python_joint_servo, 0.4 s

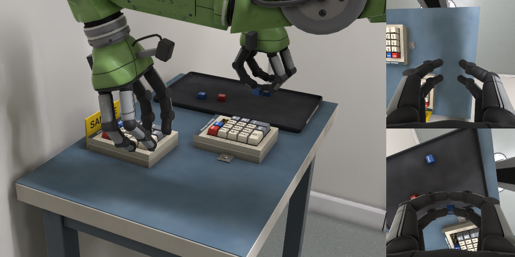R joints -19 -18 47 77 118 141 -22, 417 -118 60, -4 -14 -99, -96 28 -1, 0, tips 18 -10 128, 18 5 127, -18 13 131, -18 -14 130. L joints 9 2 59 35 117 155 15, 478 250 102, -31 -10 -95, -1 99 -10, 30, tips 18 23 146, 18 -23 147, -18 -23 147, -18 23 147. Torso joints 819. Base. Camera 126 841 452, 38 -81 -44, -90 -44 2
right.servo_j([-0.324, -0.320, 0.815, 1.339, 2.054, 2.462, -0.382])
right.gripper.move(0.000)
right.move_thumb(0.018, -0.010, 0.128)
right.move_index(0.018, 0.005, 0.127)
right.move_middle(-0.018, 0.013, 0.131)
right.move_ring(-0.018, -0.014, 0.130)
left.servo_j([0.164, 0.043, 1.035, 0.614, 2.039, 2.713, 0.261])
left.gripper.move(0.030)
left.move_thumb(0.018, 0.023, 0.146)
left.move_index(0.018, -0.023, 0.147)
left.move_middle(-0.018, -0.023, 0.147)
left.move_ring(-0.018, 0.023, 0.147)
torso.move(0.819)
base.move(0.000, 0.000, 0.000)

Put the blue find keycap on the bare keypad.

right.servo_j([-0.457, -0.064, 0.621, 1.292, 2.024, 2.649, 0.394])
right.move_index(0.018, 0.005, 0.126)
right.move_middle(-0.018, 0.005, 0.126)
right.move_ring(-0.018, -0.005, 0.126)
left.servo_j([0.165, 0.042, 1.036, 0.614, 2.039, 2.713, 0.260])
left.gripper.move(0.029)
